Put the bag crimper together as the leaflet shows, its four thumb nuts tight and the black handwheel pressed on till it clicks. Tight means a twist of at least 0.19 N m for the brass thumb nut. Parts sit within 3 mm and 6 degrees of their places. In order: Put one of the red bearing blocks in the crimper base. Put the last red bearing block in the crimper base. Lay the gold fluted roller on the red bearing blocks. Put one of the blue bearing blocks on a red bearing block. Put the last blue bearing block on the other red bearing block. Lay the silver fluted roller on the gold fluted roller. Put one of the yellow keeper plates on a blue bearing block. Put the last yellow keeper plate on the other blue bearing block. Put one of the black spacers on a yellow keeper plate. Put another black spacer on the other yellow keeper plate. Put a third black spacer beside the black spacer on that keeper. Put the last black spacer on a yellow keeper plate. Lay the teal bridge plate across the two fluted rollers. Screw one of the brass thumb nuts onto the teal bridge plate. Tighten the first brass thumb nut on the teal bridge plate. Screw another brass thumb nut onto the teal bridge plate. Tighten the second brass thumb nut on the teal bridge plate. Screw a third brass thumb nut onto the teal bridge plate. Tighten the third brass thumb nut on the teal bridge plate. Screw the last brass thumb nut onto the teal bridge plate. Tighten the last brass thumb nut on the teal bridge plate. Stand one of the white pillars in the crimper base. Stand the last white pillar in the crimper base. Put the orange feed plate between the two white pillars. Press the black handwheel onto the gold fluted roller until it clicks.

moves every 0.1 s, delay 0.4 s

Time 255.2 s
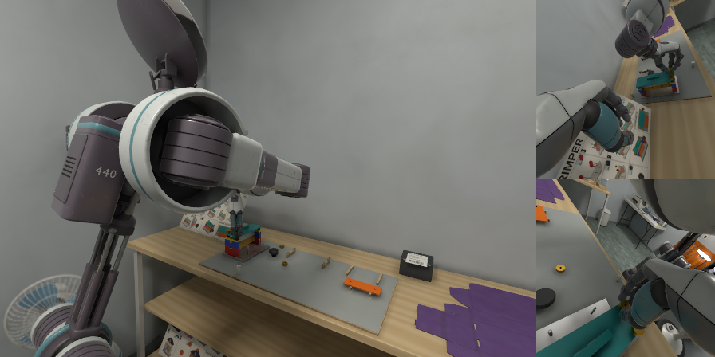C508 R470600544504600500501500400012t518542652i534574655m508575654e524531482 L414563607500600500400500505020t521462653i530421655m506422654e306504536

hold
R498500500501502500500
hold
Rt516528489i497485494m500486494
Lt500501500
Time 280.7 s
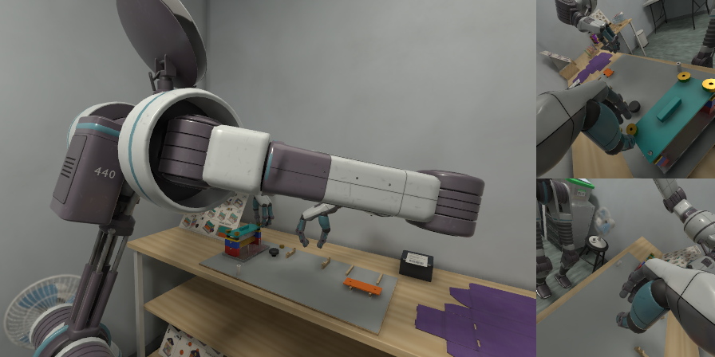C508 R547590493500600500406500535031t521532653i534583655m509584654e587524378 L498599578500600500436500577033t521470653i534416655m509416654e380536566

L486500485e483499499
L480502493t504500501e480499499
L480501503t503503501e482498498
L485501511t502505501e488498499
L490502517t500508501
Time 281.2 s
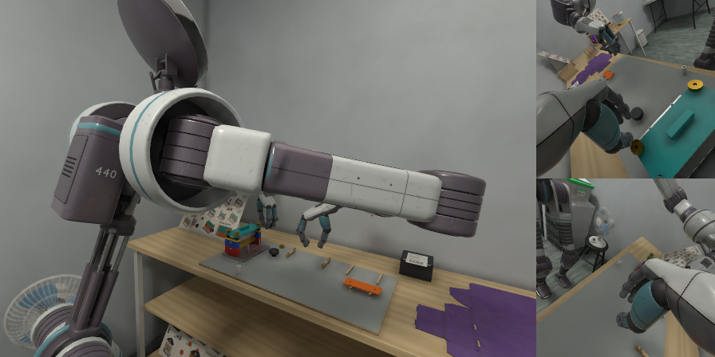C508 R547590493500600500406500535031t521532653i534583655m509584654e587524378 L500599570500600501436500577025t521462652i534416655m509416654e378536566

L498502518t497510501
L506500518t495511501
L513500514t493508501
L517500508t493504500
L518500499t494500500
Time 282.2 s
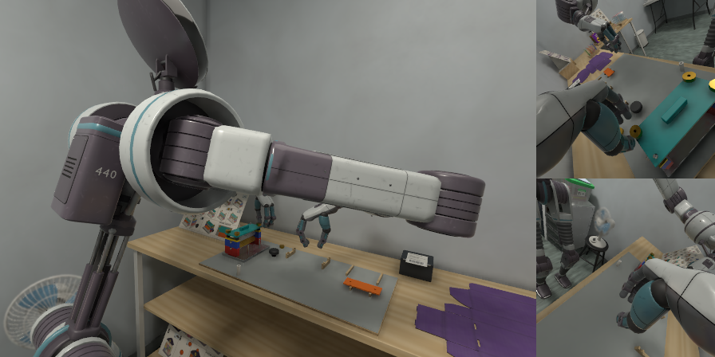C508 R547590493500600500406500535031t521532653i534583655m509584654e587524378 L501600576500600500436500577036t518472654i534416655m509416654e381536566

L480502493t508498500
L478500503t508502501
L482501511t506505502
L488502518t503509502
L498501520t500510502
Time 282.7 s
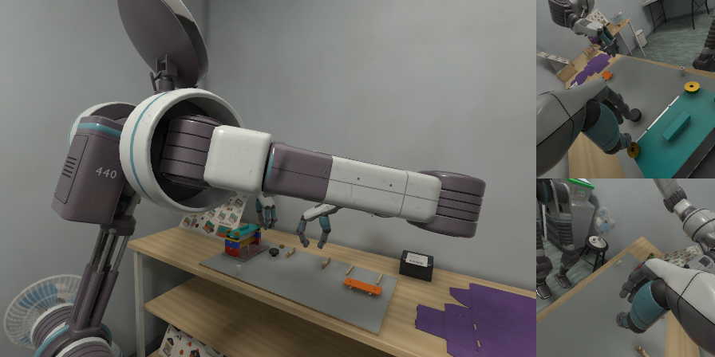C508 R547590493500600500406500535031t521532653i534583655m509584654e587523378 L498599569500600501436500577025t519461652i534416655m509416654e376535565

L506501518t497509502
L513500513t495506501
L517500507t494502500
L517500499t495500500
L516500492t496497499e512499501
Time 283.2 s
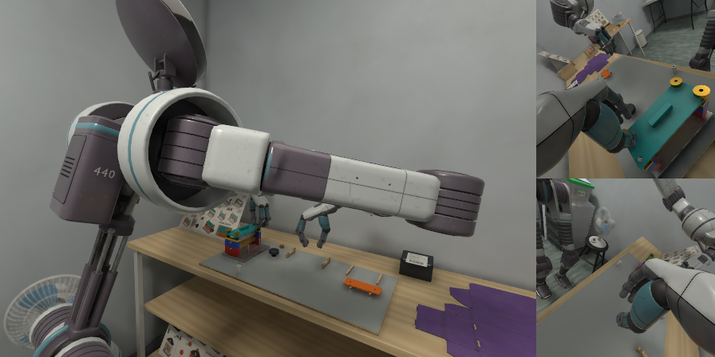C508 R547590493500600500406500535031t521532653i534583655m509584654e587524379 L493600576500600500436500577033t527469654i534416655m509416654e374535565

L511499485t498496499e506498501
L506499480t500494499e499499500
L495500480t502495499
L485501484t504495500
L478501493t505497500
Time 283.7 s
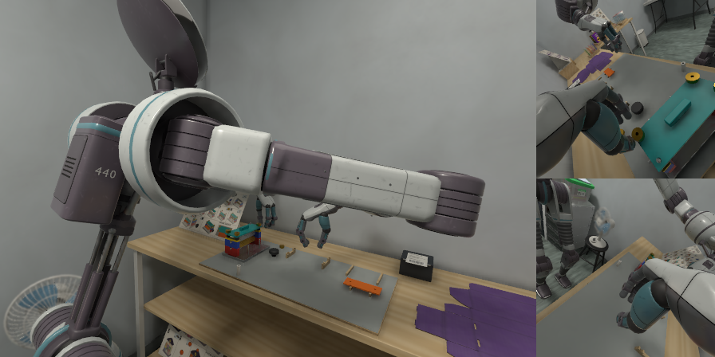C508 R547590493500600500406500535031t521532653i534583655m509584654e587523378 L501599575500600500436500577035t518472654i534416655m509416654e382536566

L476500503t506500501
L481500513t504503501
L488501520t502506501
L498501521t499506501
L505501519t497505501
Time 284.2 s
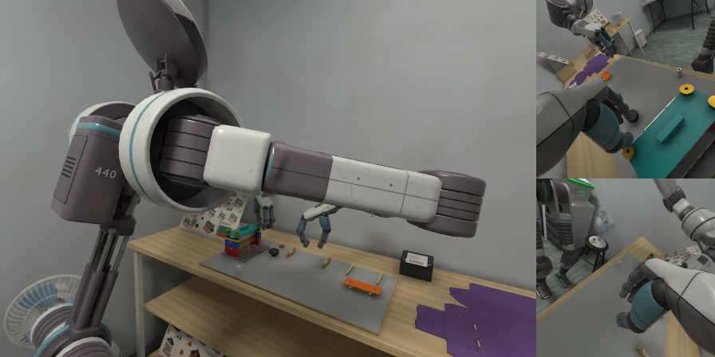C508 R547590493500600500406500535031t521532653i534583655m509584654e587524378 L495599569500600501436500577024t521461652i534416655m509416654e374536565

L506501512t497504500e510497502
Lt497502500
Lt498500500
Lt499498500
hold
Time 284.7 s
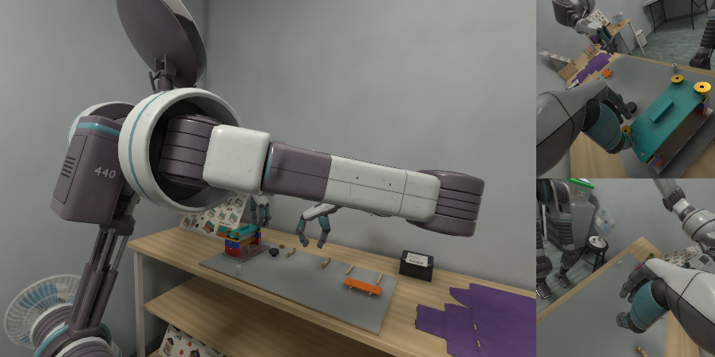C508 R547590493500600500406500535031t521532653i534583655m509584654e587523378 L494600578500600500436500577032t523469654i534416655m509416654e375535565

hold
L499500503
L497499505500496500500
L496499505500480500500
L497500502500462500500
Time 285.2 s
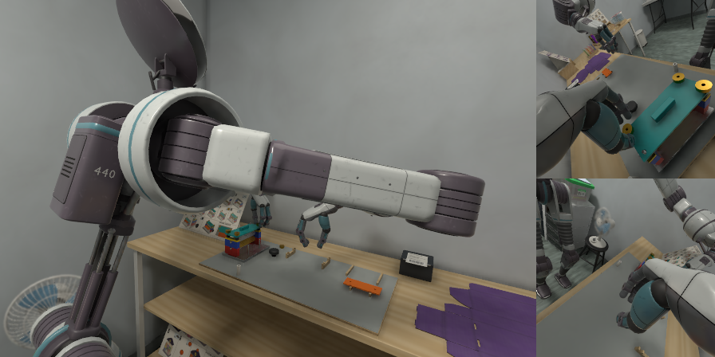C508 R547590493500600500406500535031t521532653i534583655m509584654e587523378 L494600578500600500436500577031t522468654i534416655m509416654e375535565

L498500500500457499500e460490495
L498499498500460498500
L499499498500463499500
L500500498500465499500
L501500499501466499500
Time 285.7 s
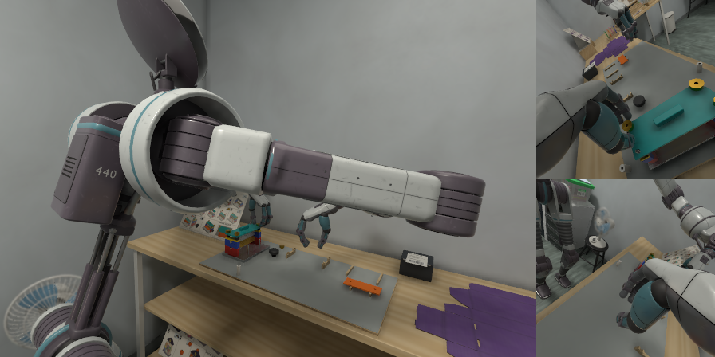C508 R547590493500600500406500535031t521532653i534583655m509584654e587523378 L492600580499600500407499536031t521468654i534416655m509416654e364533564

L500499499501466499500
L500499499501466499500
L500500499501466499500
L500500499501465499500
L501500499501462500500
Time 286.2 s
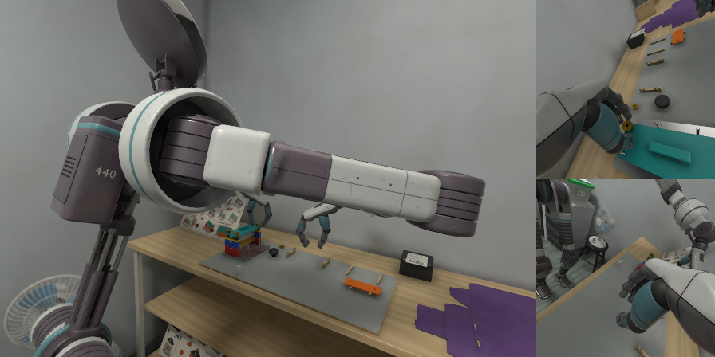C508 R547590493500600500406500535031t521532653i534583655m509584654e587523378 L492599579499600500402499480031t521468654i534416655m509416654e354530562

L501501499501458500500
L502500498501453500500
L502500499501451501500
L502500498501450502500e552522502
L502500499501451502500
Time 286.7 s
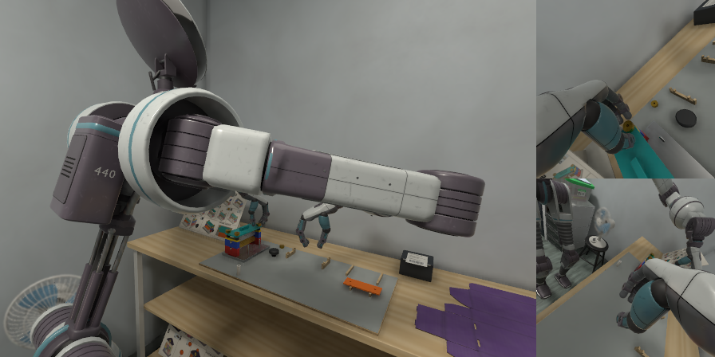C508 R547590493500600500406500535031t521532653i534583655m509584654e587523378 L492599579501600499442500418031t521468654i534416655m509416654e358536562

L502500499502461502500
L501502498502472502500e535513498
L500501499502478502500
L501501499502479502500e528504499
L502501499502481502500e525489504
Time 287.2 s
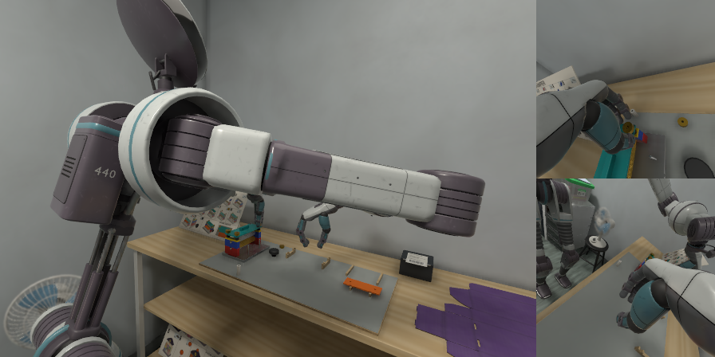C508 R547590493500600500406500535031t521532653i534583655m509584654e587523378 L493599578501600500514499401031t521468654i534416655m509416654e380548562

L501500500501489502500
hold
hold
hold
hold
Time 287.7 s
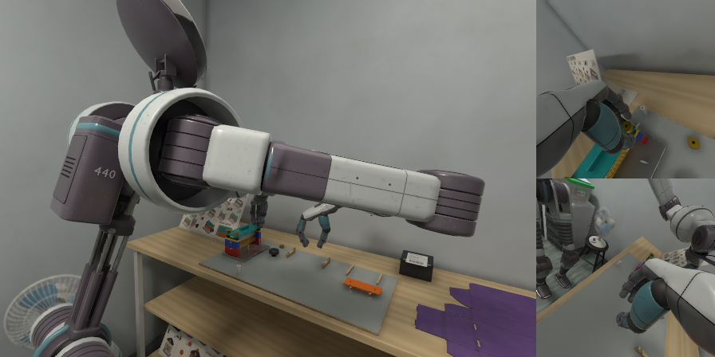C508 R547590493500600500406500535031t521532653i534583655m509584654e587523378 L493600578499600503545503411031t521468654i534416655m509416654e391547563

Lt500498500i500501500
Lt500495500i500505500m500504500
Lt500494500i500506500m500505500
L500500500t500494500i499506500m500505500
Lt500495500i499506500m500505500
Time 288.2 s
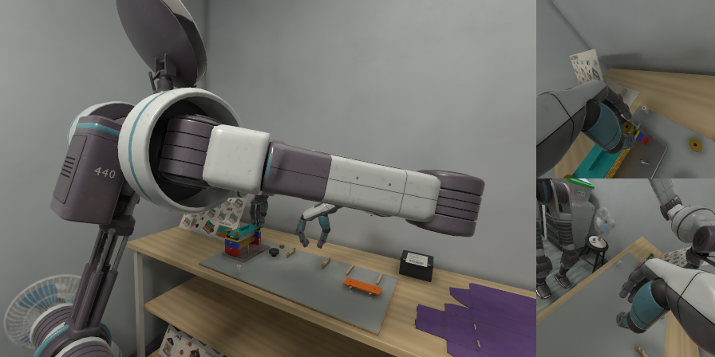C508 R547590493500600500406500535031t521532653i534583655m509584654e587523378 L493600578498600502545503411031t522467654i534417655m509416654e392547562

Lt500499500i500506500m500505500
Li500501499m500505500
Lt500500499i500500499m500505500
Lt500495499i499504499m500501500
Lt501484496i499511498m500505498
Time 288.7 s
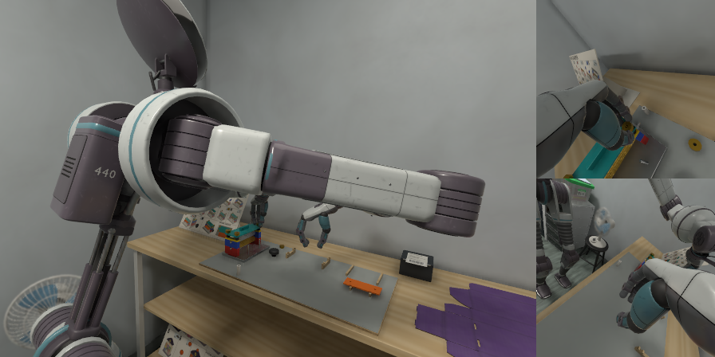C508 R547590493500600500406500535031t521532653i534583655m509584654e587523378 L493600578498600502545503411018t522462654i534424655m509424654e392547563

Lt502476492i498514496m499508495
L500500500500511500500m499509495
L500500501500526500500t502477493i497513496
L499500501500535500500t503475492i497515495m500510496
L498499501500538499500t504472490i497516495m500512495
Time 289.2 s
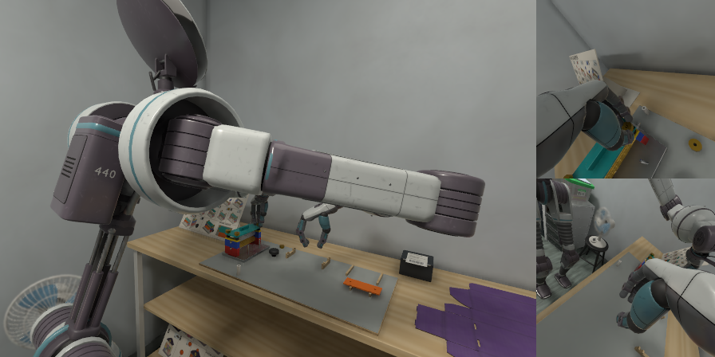C508 R547590493500600500406500535031t521532653i534583655m509584654e587523378 L493600578498600502545503411014t521460653i535425655m509426654e392547562

L498500501500539499500t505469488i497517493m499513494
L499500501500539500500i496517494
L499500501500539500500
L499500501500539500500
L499500502500539500500
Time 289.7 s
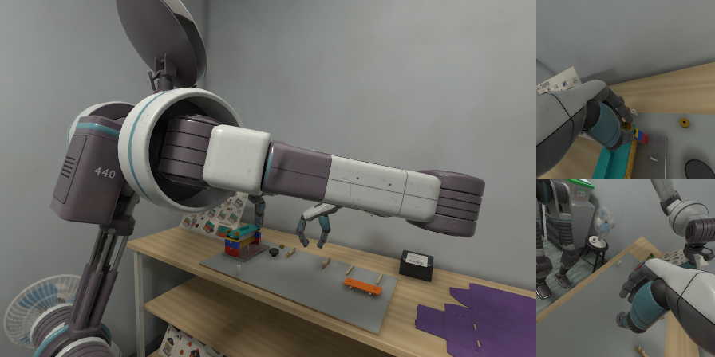C508 R547590493500600500406500535031t521532653i534583655m509584654e587524378 L493600578499600503489503401013t521460653i535426655m509427654e375541564

L499500502499538500500
L499500502499538500500
L499500502500539499500
L499499502500539499500
L500499502499538500500
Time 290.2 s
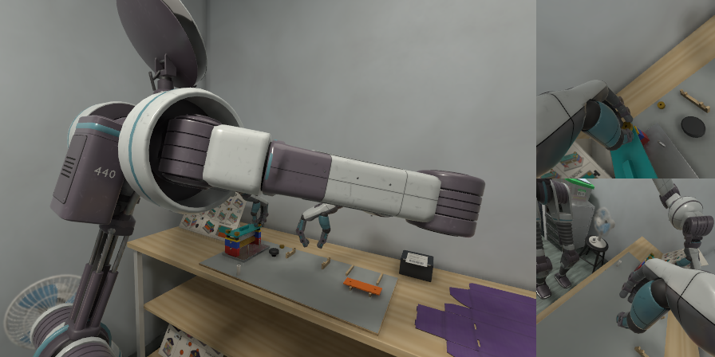C508 R547590493500600500406500535031t521532653i534583655m509584654e587524378 L492600578499600504423502436013t521459653i534425655m508427654e358534562

L500500502499538500500
L500499502500538500500
L501499502500538500500
L501500502500539500500t503470489i497519493
L501499502500539500500
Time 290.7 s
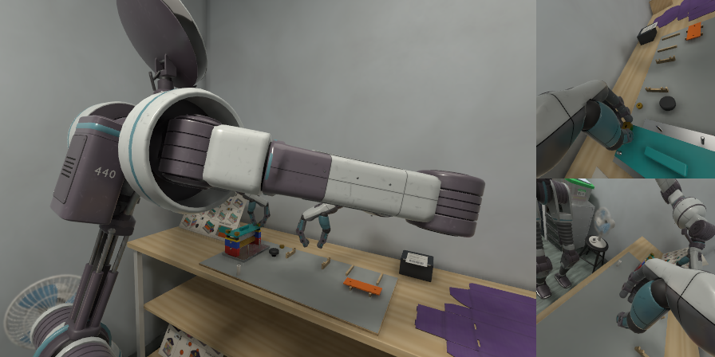C508 R547590493500600500406500535031t521532653i534583655m509584654e587523378 L492600579501600503400502494012t522459653i534425655m508427654e354528562

L501499501500539500500
L502500501500539500500
L502500501500539501500
L502500500500539501500
L502500500500539501500
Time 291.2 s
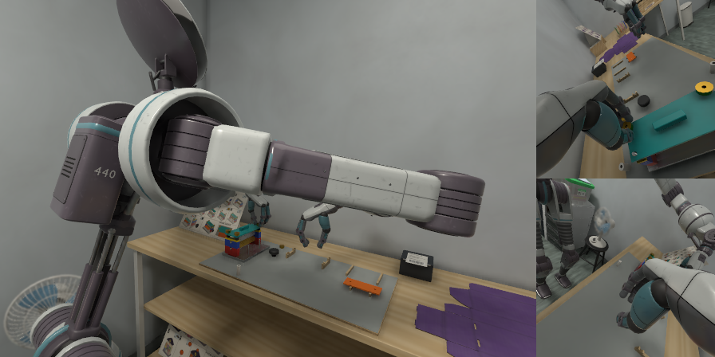C508 R547590493500600500406500535031t521532653i534583655m509584654e587523378 L493600579505600502419502559012t522459653i534425656m508428654e365533564

L501500500500539501500t500470488m500510495
L501500499500539500500
L501500499500535500500
L501500499500526500500
L501500499500518501500t497470488
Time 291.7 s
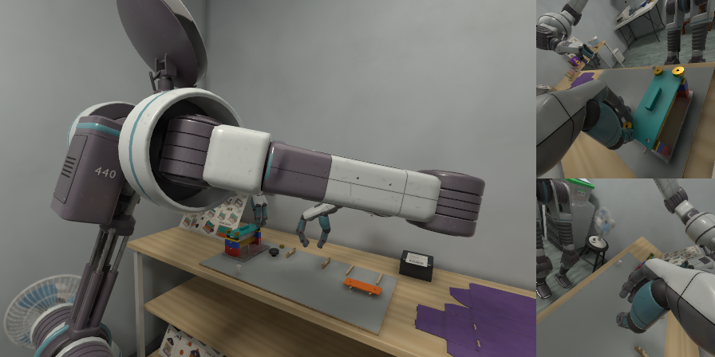C508 R547590493500600500406500535031t521532653i534583655m509584654e587523379 L493600579506600498476503597012t525459653i534425656m508429653e386536566

L500500499500515501500
L500500499501514500500
L500500499501514500500
L500500500500495500500
hold
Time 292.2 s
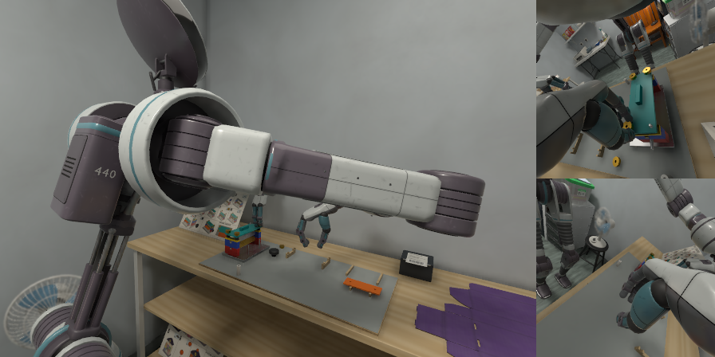C508 R547590493500600500406500535031t521532653i534583655m509584654e587523379 L493600579505600495519504598012t525459653i534425656m508429653e399536566

Lt496470488m500509496
hold
hold
L501500499500505500500
L500500499500512500500
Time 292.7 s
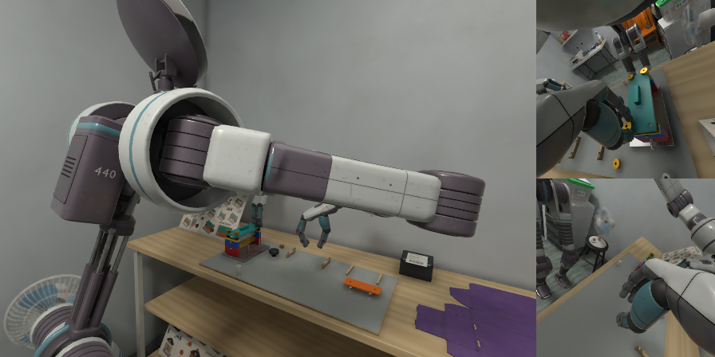C508 R547590493500600500406500535031t521532653i534583655m509584654e587523378 L493600579506600495519503598012t523459653i534425656m508428653e399537565

L500500500500517500500
L501500500500519500500
L500500500500516500500
Lt495471488i497521492m500508496
hold
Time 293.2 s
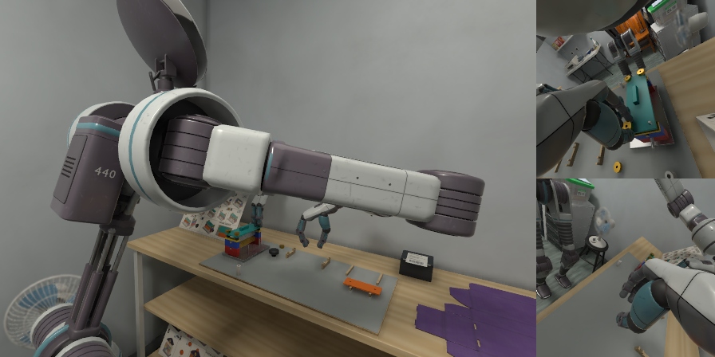C508 R547590493500600500406500535031t521532653i534583655m509584654e587523378 L493600579505600494532504595012t524459653i534424656m508428653e403536565

hold
Lt496485495i497510497m500504498
Lt501500500i499499500m500501500
Lt500501500m500499500
Li500499500
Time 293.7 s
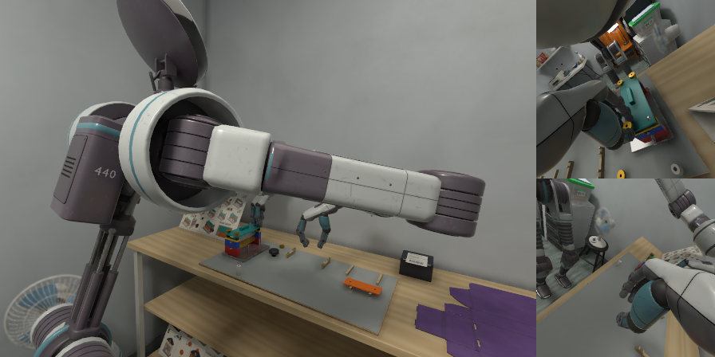C508 R547590493500600500406500535031t521532653i534583655m509584654e587523378 L493600579504600493544504590012t525459653i536425656m508429653e406536565

Lt499500500i499499500m500499500
L499500500500501500500t499501500m500498500
Lt499504500i499495500m500494500
Lt497508499i499491498m501488500
Lt496509500m501486501
Lt497504500i500497499m501491501
Lm501498501
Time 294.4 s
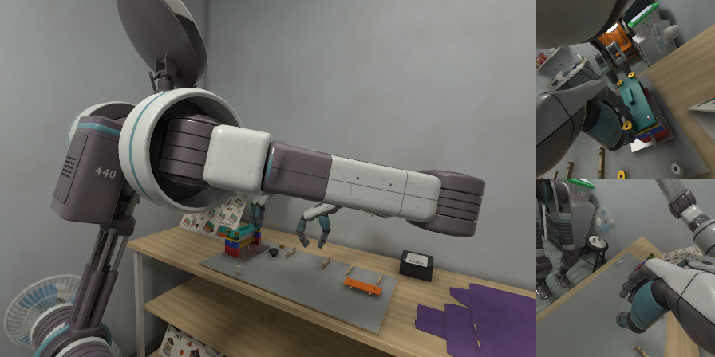C508 R547590493500600500406500535031t521532653i534583655m509584654e587523378 L493600579504600494545504589021t525463654i534420656m508424653e406536565

hold
L501493500i500501500m500502500e500491502
L501481500500499500500e499484504
L505475500501492501500e498486504
L510483499500482501500e497495502
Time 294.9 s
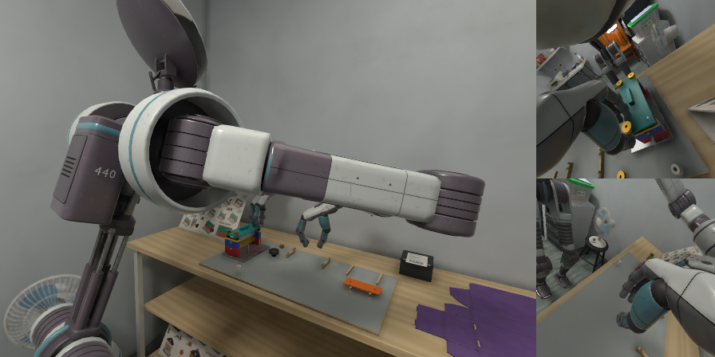C508 R547590493500600500406500535031t521532653i534583655m509584654e587523378 L493600579504600493545504589034t522469654i534415654m509415655e406536565

L515495499500475501500e496503500
L517504500500473501500e494506499
L516513499500472501500e492509499
L516516499500472501500e489511499
L516515500500472500500e487510499
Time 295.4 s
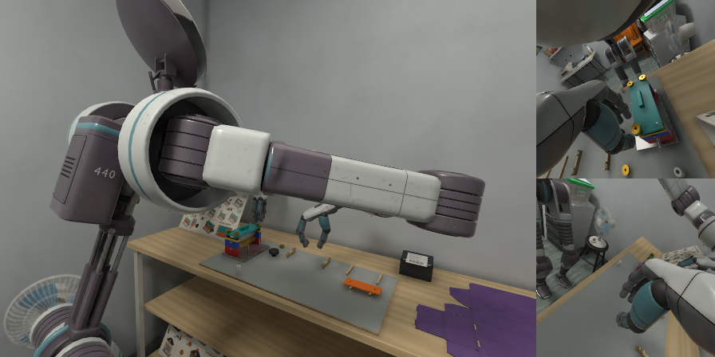C508 R547590493500600500406500535031t521532653i534583655m509584654e587523378 L497592579504600495525504597034t522469653i534415654m509415654e405532566

L516515499500472500500e486510499
L516516499500472500500e485510498
L516517499500472500500e485510498
L517516500501472500500e484509498
L516517499501472500500e484508499
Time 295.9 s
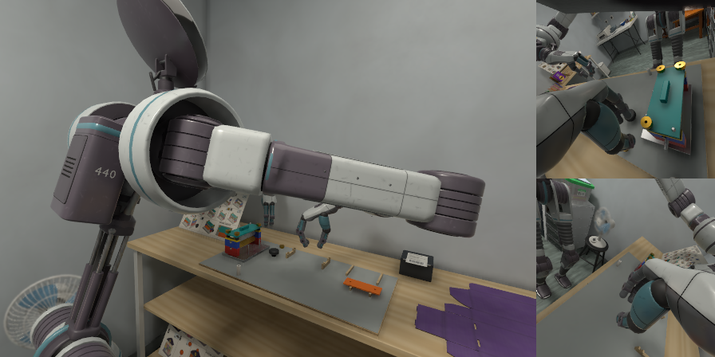C508 R547590493500600500406500535031t521532653i534583655m509584654e587524378 L506599578502600497475503597033t522469653i534415654m509415654e401536566

L516516499501472500500
L516516499500472500500
L517517499500472499500
L516519499501472500500
L514520500501475500500e493502499
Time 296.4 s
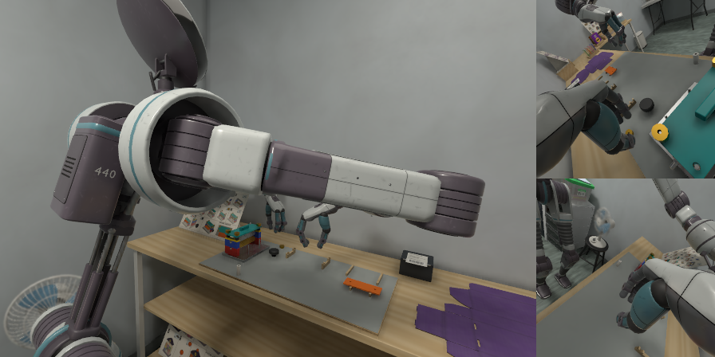C508 R547590493500600500406500535031t521532653i534583655m509584654e587524378 L514608578500600499431501572033t522469653i534415654m509415654e395540565

L510520499501482499500
L506516499501490499500
L502509499
hold
hold
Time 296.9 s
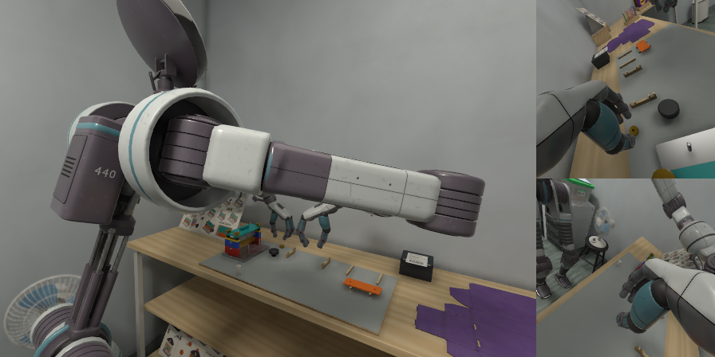C508 R547590493500600500406500535031t521532653i534583655m509584654e587523378 L522617578499600499406499535033t522469653i534415654m509415654e392543564

hold
L500502500500499500500
L501504500
L501505500501499499500
L501505500
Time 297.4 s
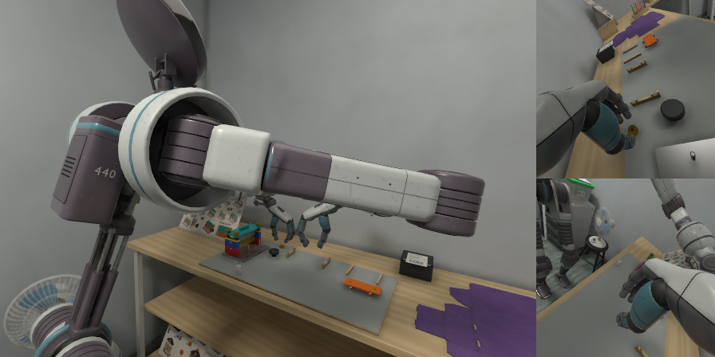C508 R547590493500600500406500535031t521532653i534583655m509584654e587523378 L522619578499600500405500532033t522469653i534415654m509415654e391544564

L500505500
L500505499
L500505500
L500506500
L500506500
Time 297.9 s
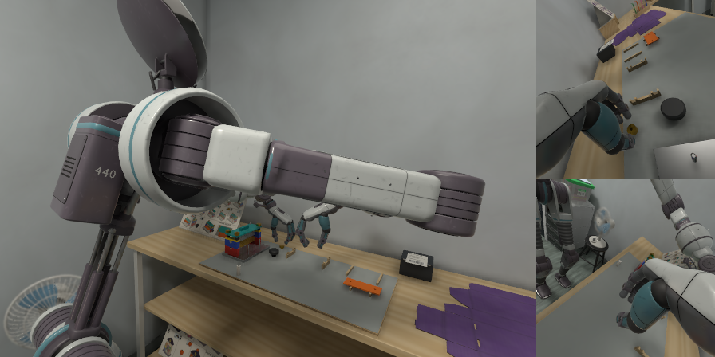C508 R547590493500600500406500535031t521532653i534583655m509584654e587523378 L523621578500600500405500531033t522469653i534415654m509415654e391545563

L500506500
L500505500
L500505500
L500505500
L500505500
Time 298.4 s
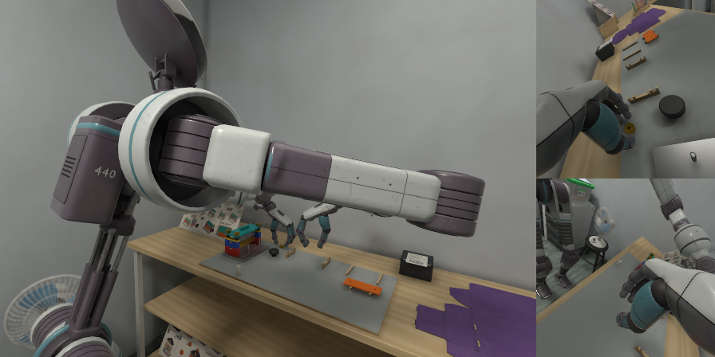C508 R547590493500600500406500535031t521532653i534583655m509584654e587523378 L523624578500600500405500531033t522469653i534415654m509415654e392546563

L500505500
L500505500
L500504500
L500500500
hold
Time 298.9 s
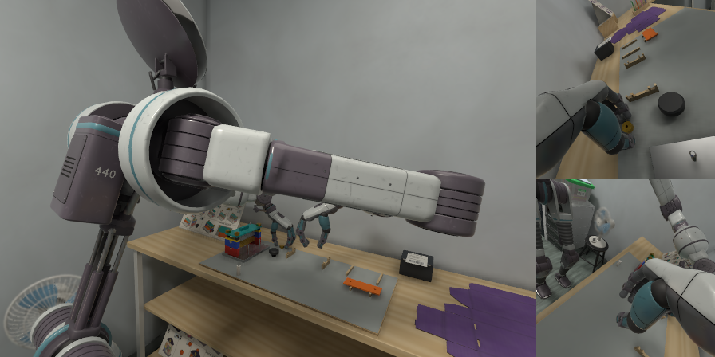C508 R547590493500600500406500535031t521532653i534583655m509584654e587523378 L523627578500600500405500531033t522469653i534415654m509415654e392548562

hold
hold
hold
hold
Lt500498500i500501500m500502500
